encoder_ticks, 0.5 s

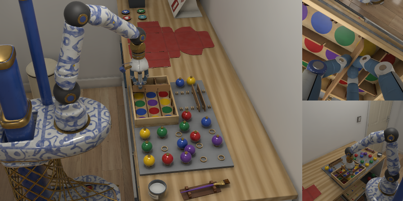R joints -19 9 11 122 -9 52 -55, 377 146 105, 2 -10 -100, 1 100 -10, 0, tips 0 -10 147, 5 4 146, -7 4 146. Torso joints 499. Base. Camera 254 -1313 1191, 9 77 -63, 99 -12 0
1837,2147,2169,3434,1949,2637,1423,0,0,-10,147,5,4,146,-7,4,146,499,0,0,2048

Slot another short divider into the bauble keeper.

1831,2121,2170,3474,1931,2583,1439,0,0,1,141,-8,-4,138,6,-3,138,499,0,0,2048
